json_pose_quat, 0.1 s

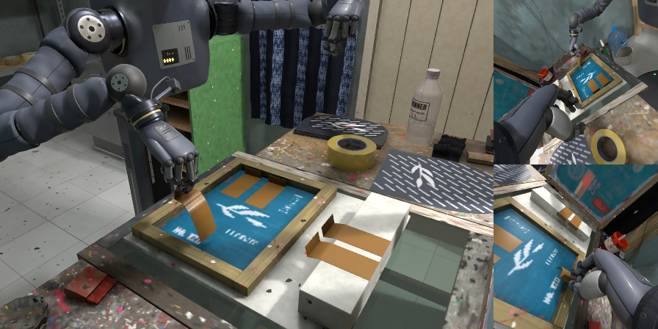R 464 -263 141, 1 0 -100, 99 15 1, 0, tips 15 39 123, 23 50 125, 6 51 124, -10 43 56, -22 42 51. L 477 243 329, 0 0 -100, -13 99 0, 28, tips 15 -25 124, 24 -68 125, 6 -68 125, -10 -40 66, -21 -39 59. Base. Camera 999 -634 538, -61 63 -48, 72 69 -1
{"right": {"position": [0.464, -0.263, 0.141], "rotation": [0.002, 0.650, 0.760, 0.003], "gripper": 0.000, "thumb": [0.015, 0.039, 0.123], "index": [0.023, 0.050, 0.125], "middle": [0.006, 0.051, 0.124], "ring": [-0.010, 0.043, 0.056], "little": [-0.022, 0.042, 0.051]}, "left": {"position": [0.477, 0.243, 0.329], "rotation": [0.001, 0.067, -0.998, 0.001], "gripper": 0.028, "thumb": [0.015, -0.025, 0.124], "index": [0.024, -0.068, 0.125], "middle": [0.006, -0.068, 0.125], "ring": [-0.010, -0.040, 0.066], "little": [-0.021, -0.039, 0.059]}, "base": [0.000, 0.000, 0.000]}

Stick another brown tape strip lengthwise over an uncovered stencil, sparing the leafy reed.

{"right": {"position": [0.443, -0.265, 0.116], "rotation": [0.000, 0.650, 0.760, 0.001], "thumb": [0.016, 0.049, 0.119], "index": [0.021, 0.043, 0.122], "middle": [0.006, 0.045, 0.122], "ring": [-0.011, 0.042, 0.056]}, "left": {"index": [0.024, -0.069, 0.125], "middle": [0.006, -0.069, 0.125], "ring": [-0.010, -0.040, 0.065]}}
